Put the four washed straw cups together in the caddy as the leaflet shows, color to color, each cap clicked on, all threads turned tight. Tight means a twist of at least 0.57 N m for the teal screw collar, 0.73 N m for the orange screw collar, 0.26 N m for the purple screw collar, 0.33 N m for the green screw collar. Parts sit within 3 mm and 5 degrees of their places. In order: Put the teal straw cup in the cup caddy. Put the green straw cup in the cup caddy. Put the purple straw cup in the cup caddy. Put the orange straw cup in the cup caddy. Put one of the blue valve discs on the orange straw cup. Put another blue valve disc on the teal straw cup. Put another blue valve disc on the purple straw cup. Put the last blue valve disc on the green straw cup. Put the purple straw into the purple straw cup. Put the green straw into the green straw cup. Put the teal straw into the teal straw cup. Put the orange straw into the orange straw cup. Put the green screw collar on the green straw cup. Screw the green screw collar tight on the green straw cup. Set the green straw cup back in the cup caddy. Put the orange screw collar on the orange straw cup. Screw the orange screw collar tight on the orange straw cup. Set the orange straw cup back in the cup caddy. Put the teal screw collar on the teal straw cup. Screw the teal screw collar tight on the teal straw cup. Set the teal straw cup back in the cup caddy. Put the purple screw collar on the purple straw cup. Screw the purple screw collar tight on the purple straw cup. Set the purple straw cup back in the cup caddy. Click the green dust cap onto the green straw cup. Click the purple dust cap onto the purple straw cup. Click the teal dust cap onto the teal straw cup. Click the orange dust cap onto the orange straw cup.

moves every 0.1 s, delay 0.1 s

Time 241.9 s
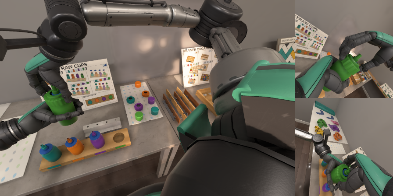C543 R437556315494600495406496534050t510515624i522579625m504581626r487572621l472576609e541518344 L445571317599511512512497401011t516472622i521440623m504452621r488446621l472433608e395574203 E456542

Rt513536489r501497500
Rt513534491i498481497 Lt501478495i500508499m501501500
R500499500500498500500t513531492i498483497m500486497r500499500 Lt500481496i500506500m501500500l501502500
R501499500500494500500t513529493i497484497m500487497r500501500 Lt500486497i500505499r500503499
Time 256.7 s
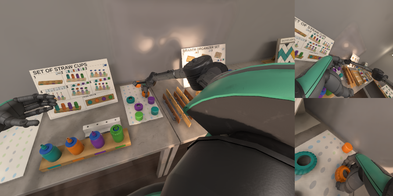C543 R495648426500600500470500595050t516513624i522576625m504579625r487573622l472589609e544555344 L421568313598511513514497401081t515502624i521405625m504405625r488405622l473406608e393571200 E456542

Rt500521497r500497499l500499500
Rl500498501
Rt500522497r501497499
hold
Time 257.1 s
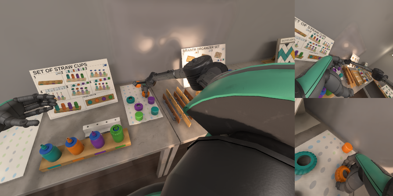C543 R495648426500600500470500595050t516512624i521575625m503578625r487571621l472588610e544555344 L421568313598511513514497401081t515502624i521405625m504405625r488405622l473406608e393571200 E456542

R500495500m501491498r500498500l500501500 L497499497
R500488500 L492497492
R495482493500498500500 L485494485
R487478482500494500500 L477492477
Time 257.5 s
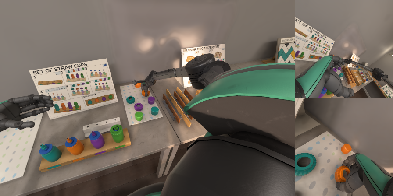C543 R495645425500600500470500595050t516512624i521575625m504578625r487571621l472588610e546554344 L419567311598511513514497401081t515502624i521405625m504405625r488405622l473406608e392571199 E456542

R480477471500490500500e518482500 L469491470e495489478
R474478464500488500500e517483500 L463489465e495487477
R471479459499486500500e515487499 L460487463e498492479
R469481458499485500500e512491498 L460488463e500496482
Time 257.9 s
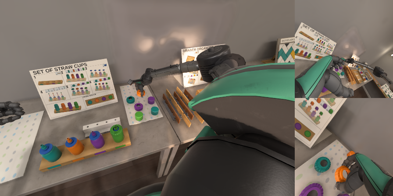C543 R483634410500600501453499588050t516512624i521575625m504578625r487571621l472588610e555545344 L402562296598511514514498401081t515502624i521405625m504405625r488405622l473406608e390566188 E456542

R469481458499485500500e508492499 L463489465
R470483457499486500500e505494499 L467490468
R470483458499486500500e501494500 L473491475e501498495
R469483458500485500500e498494501 L481494482e502503499
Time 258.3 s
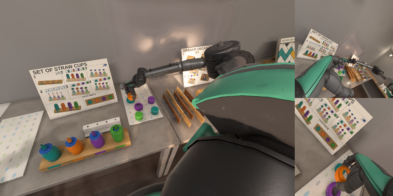C543 R472627394500600500437500578050t516512624i521575625m504578625r487571621l472588610e558543343 L389558283598511514514497401081t515502624i521405625m504405625r488405622l473406608e390563183 E456542

R468484457500485500500e495495502 L489498490
R469485457499485500500
R469484458499485500500
R469485457499485500500
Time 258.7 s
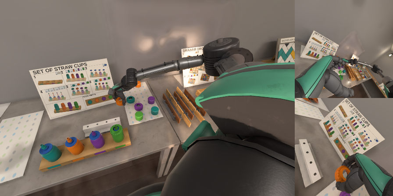C543 R456619373500600501419500559050t516512624i521575625m504578625r487571621l472588610e554541344 L385557279598511513514497401081t515502624i521405625m504405625r488405622l473406608e391564182 E456542

R469485457499485500500
R468486456499485500500e481495504
R468487457500485501500e477494504
R468488457500486501500e475496503
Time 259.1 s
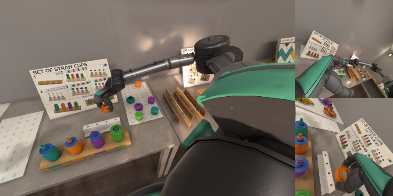C543 R442613354500600500408500539050t516512624i521575625m504578625r487571621l472588610e546539346 L385557279599511513514498401081t515502624i521405625m504405625r488405622l473406608e391564182 E456542

R469488456500486500500e471497502
R469488457500485500500e468496501
R468491457499485500500t499523496l500502499e467497500
R468493456499485500500e464498498
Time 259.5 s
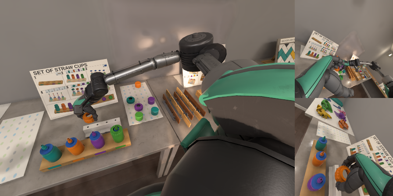C543 R430610337500600501402500520050t516512624i521575625m504578625r487571621l472588610e536538347 L385558280599511513514497401081t515502624i521405625m504405625r488405622l473406608e391564183 E456542

R470494458500485501500
R473498463500487501500
R480503471500491500500
R488508482500494500500
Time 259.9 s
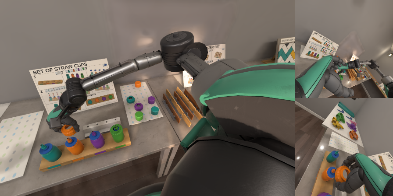C543 R417608319501600501400501499050t515512624i521575625m504578625r487571622l473586610e519538345 L385557279599511513514498401081t515502624i521405625m504405625r488405622l473406608e391564182 E456542

R494508492
R498504497499499501500
hold
hold
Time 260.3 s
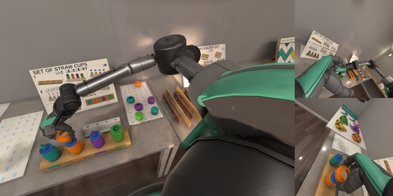C543 R415610316500600500400500496050t515512624i521575625m504578625r487571622l473586610e517539344 L385557279599511513514497401081t515502624i521405625m504405625r488405622l473406608e391564182 E456542

hold
hold
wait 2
R500504501499500498500
R500509501498500496500
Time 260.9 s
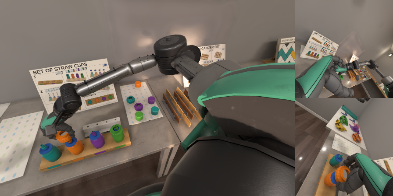C543 R415610316500600500400500496050t515512624i521575625m504578625r487571622l473586610e517539344 L385557279599511513514497401081t515502624i521405625m504405625r488405622l473406608e391564182 E456542

R499514501496500495500
R497517502494500494500t501523497e489505496
R497518503493500493500
R498516503494500494500
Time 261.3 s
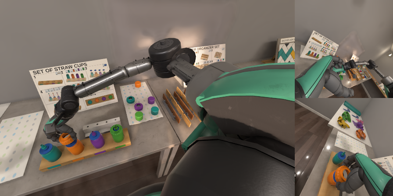C543 R414618317510599491401510495050t515512624i521575625m504578625r487571622l473587610e512542342 L385557279598511513514498401081t515502624i521405625m504405625r488405622l473406608e391564182 E456542

R499513501496500497500
R500508500499500499500
R501504499
R502501498
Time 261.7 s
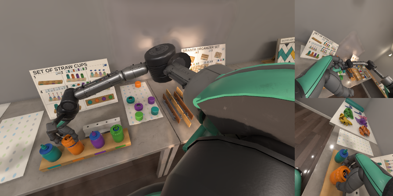C543 R414622317513598488401513495050t515512624i521575625m504578625r487571622l473587610e510545341 L385557279599511513514497401081t515502624i521405625m504405625r488405622l473406608e391564182 E456542

R503500497
R503500498
R502501499502500502500
R501501499503500503500
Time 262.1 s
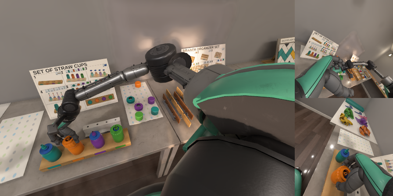C543 R415623316512599489401511495050t515512624i521575625m504578625r487571622l473587610e511545342 L385557279599511513514497401081t515502624i521405625m504405625r488405622l473406608e391564182 E456542

R502501499504500504500
R502502499505500505500
R501502498506500506500
R501502498506500506500e502499501
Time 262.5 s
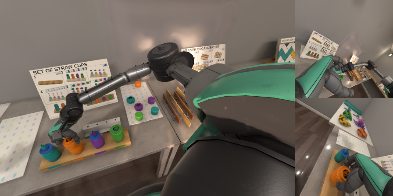C543 R415623316506600495400506496050t515512624i521575625m504578625r487571622l473587610e513545342 L385557279599511513514497401081t515502624i521405625m504405625r488405622l473406608e391564182 E456542

R501503500505500505500
R500503500
R500501500501500501500
R500501500
